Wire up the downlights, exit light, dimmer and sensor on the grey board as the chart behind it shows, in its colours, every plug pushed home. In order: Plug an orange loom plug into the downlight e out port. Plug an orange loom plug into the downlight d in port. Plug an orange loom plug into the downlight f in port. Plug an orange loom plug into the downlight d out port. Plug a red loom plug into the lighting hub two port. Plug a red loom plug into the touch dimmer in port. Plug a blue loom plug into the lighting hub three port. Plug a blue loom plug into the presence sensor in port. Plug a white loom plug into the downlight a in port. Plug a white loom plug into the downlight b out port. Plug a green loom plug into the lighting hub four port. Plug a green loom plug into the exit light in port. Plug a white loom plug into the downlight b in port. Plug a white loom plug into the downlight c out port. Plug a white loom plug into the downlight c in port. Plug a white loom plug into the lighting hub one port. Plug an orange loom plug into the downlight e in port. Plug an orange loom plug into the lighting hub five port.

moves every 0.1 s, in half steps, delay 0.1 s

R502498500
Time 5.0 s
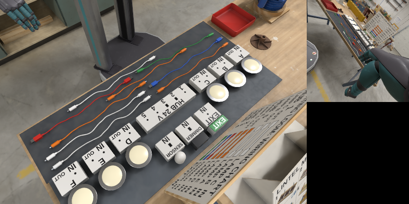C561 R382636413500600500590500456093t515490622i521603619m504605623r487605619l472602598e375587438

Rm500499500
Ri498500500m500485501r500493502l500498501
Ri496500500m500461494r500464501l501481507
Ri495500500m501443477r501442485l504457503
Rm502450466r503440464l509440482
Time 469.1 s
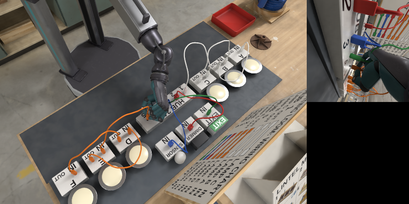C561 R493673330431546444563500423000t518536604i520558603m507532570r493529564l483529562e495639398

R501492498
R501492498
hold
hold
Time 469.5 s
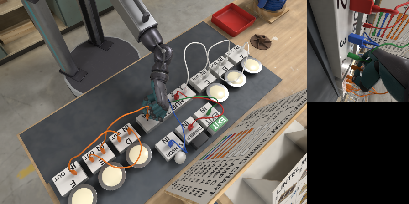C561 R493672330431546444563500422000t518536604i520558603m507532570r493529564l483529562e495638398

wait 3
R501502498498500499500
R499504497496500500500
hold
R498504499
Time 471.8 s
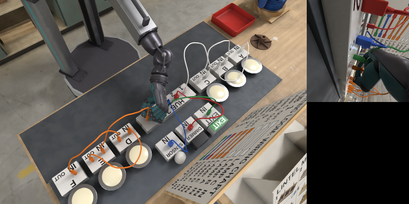C561 R493676330431545443563498422000t515537604i519557602m507533577r492529569l482531563e495642398

R499510497t505520486m500499496r500500496l501500496
R498512499
Rm500500497r500501497
hold
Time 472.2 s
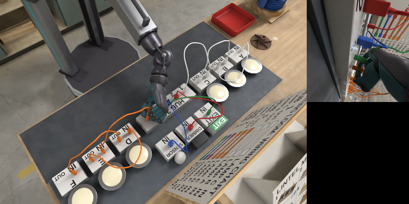C561 R493676330431545443563498423000t515537604i519557602m507532572r492529564l482531558e495643398

hold
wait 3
R499500497500500500500t505518488i503486491m500500501r499500501l501500501
Rt504507494i501495497m500500505r499500506l501501504
Rt502496500i499507502m499502509r499500507l501500508
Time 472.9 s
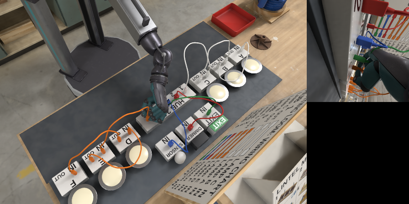C561 R493676330432546443563498422000t516537604i519557602m507532571r492529564l482531558e495642398

Rt501492498i498511503m499502510r499502511l500501507
Rt500490500i498512503
R501500498499500502500t501492501i499507502m500501503r500502506l500501502
R501500498t501497501i500502501m500501503l500501505
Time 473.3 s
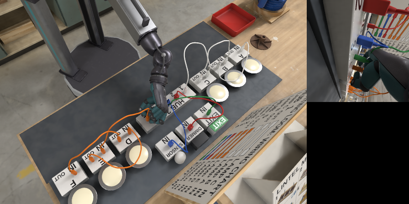C561 R493676330431545443563498423008t517528603i518568605m506534581r491531575l482532565e495642398

Ri500499500m500501503l500501505
R502498501m500501503
R513488510m500501503
R522474521
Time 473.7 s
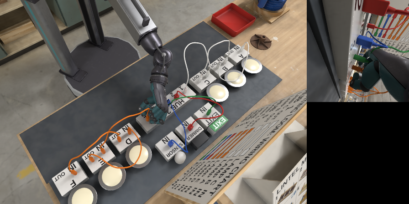C561 R493676330431545443563498423010t518527604i518569605m506535585r492532578l482532570e495642398

R522458540m500501502
R514450558
R486454569
R461462575
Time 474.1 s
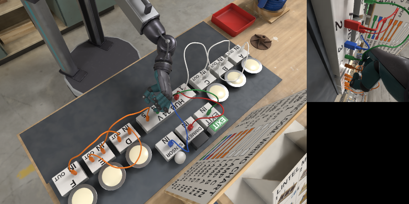C561 R496667340431545443563498423011t518527604i517569605m506536587r492532578l482532570e497635406

R445470574
R440470571
R444458564
R452446555
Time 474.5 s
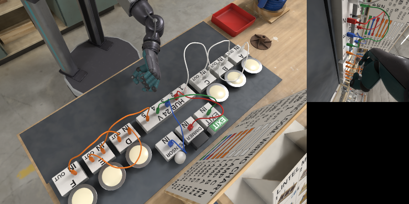C561 R485659356432545442564498423011t518527604i517569605m506536587r492532578l482532570e486628422

R466440540
R479442522
R490454513
R493468507
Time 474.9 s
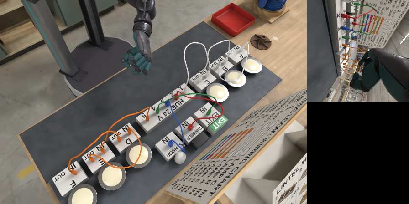C561 R478647364432545443563498423011t518527604i517569605m506536587r492532578l482532570e479617431

R498484503
R500496500
hold
hold
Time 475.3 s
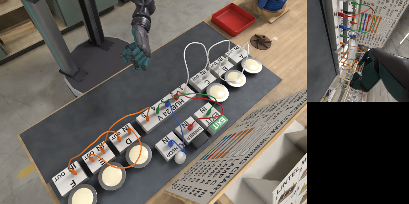C561 R477643364431545443563498423011t518527604i517569605m506536587r492532578l482532570e478613432

hold
hold
hold
hold
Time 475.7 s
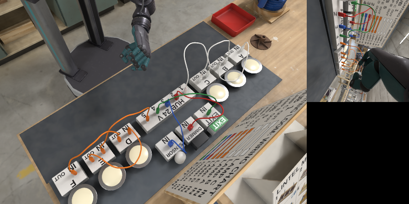C561 R477643364431545443563498423011t518527604i517569605m506536587r492532578l482532570e478614432

hold
hold
hold
hold
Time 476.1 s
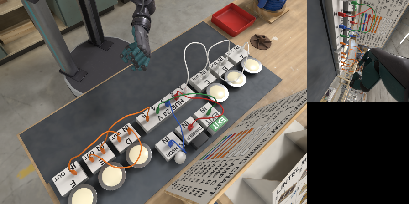C561 R477643364431545443563498423011t518527604i517569605m506536587r492532578l482532570e478614432

done
